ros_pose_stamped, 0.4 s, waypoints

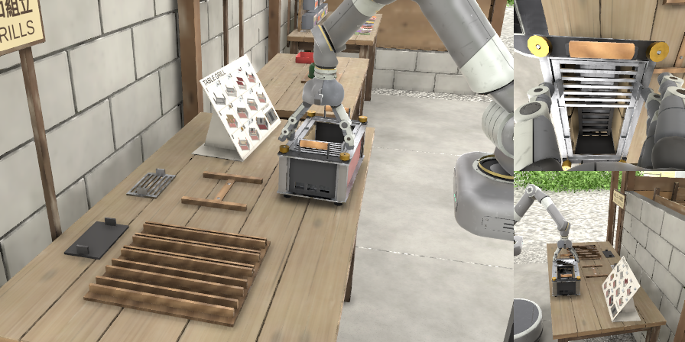R 524 -223 175, 3 1 -100, 100 -3 3, 148, tips 0 -88 177, 30 100 174, 0 83 180, -30 100 174. Base. Camera 269 1208 724, 27 -87 -41, -95 -30 1
pose: {position: {x: 0.5242, y: -0.2227, z: 0.1747}, orientation: {x: 0.717, y: 0.697, z: 0.015, w: 0.006}}
gripper: {position: 0.1478}
thumb: {thumb_x: 0.0000, thumb_y: -0.0881, thumb_z: 0.1771}
index: {index_x: 0.0303, index_y: 0.1002, index_z: 0.1745}
middle: {middle_x: 0.0000, middle_y: 0.0830, middle_z: 0.1800}
ring: {ring_x: -0.0303, ring_y: 0.1002, ring_z: 0.1743}
base: {forward: 0.0000, left: 0.0000, turn_left: 0.000}

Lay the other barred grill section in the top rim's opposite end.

pose: {position: {x: 0.5244, y: -0.2228, z: 0.2007}, orientation: {x: 0.717, y: 0.697, z: 0.015, w: 0.005}}
gripper: {position: 0.1522}
thumb: {thumb_x: 0.0000, thumb_y: -0.0888, thumb_z: 0.1760}
index: {index_x: 0.0303, index_y: 0.1227, index_z: 0.1581}
middle: {middle_x: 0.0000, middle_y: 0.0867, middle_z: 0.1787}
ring: {ring_x: -0.0303, ring_y: 0.1233, ring_z: 0.1580}
base: {forward: -0.0001, left: 0.0000, turn_left: 0.000}
